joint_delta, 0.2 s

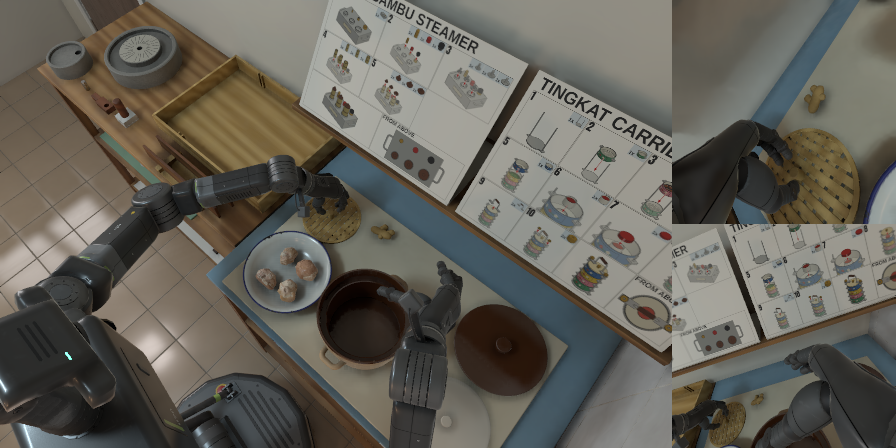R joints 66 31 -18 106 59 -92 77, 546 -145 381, 16 78 -61, 96 -27 -9, 96, tips 15 -12 123, 21 106 124, 4 106 125, -13 107 122, -28 104 102. L joints 62 36 -55 75 56 -61 10, 633 224 59, 0 0 -100, -94 34 0, 28, tips 15 -25 124, 23 -68 125, 6 -68 125, -10 -40 66, -21 -39 59. Torso joints 278. Base. Camera 271 -315 1140, 28 40 -87, 78 -62 -4

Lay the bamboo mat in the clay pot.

Rt500500500 L485494498488492521496494t500498500i500504500m500504500r500500500l501500501 B500500500
